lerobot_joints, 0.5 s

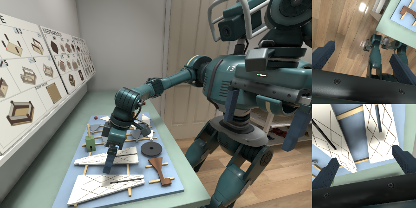R joints 75 -6 -70 54 -132 92 -109, 596 37 876, 30 -9 -95, 29 96 0, 106. L joints 104 70 -71 121 -67 115 -124, 333 300 1072, 0 0 -100, 0 -100 0, 110. Torso joints 336. Base. Camera 628 453 1209, -40 -85 -34, -91 41 4
{"right_j1.pos": 75.3, "right_j2.pos": -5.9, "right_j3.pos": -69.7, "right_j4.pos": 53.9, "right_j5.pos": -132.2, "right_j6.pos": 92.3, "right_j7.pos": -109.4, "right_grip.pos": 96, "left_j1.pos": 104.2, "left_j2.pos": 70.4, "left_j3.pos": -70.8, "left_j4.pos": 120.7, "left_j5.pos": -67.4, "left_j6.pos": 114.7, "left_j7.pos": -123.6, "left_grip.pos": 100, "t1.pos": 335.9, "forward.pos": 0.0, "left.pos": 0.0, "turn_left.pos": 0.0}

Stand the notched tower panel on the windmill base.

{"right_j1.pos": 75.3, "right_j2.pos": -5.7, "right_j3.pos": -69.7, "right_j4.pos": 54.3, "right_j5.pos": -132.3, "right_j6.pos": 92.4, "right_j7.pos": -109.2, "right_grip.pos": 96, "left_j1.pos": 104.3, "left_j2.pos": 70.4, "left_j3.pos": -70.8, "left_j4.pos": 120.8, "left_j5.pos": -67.4, "left_j6.pos": 114.7, "left_j7.pos": -123.5, "left_grip.pos": 100, "t1.pos": 335.9, "forward.pos": 49.0, "left.pos": -5.0, "turn_left.pos": 4.3}
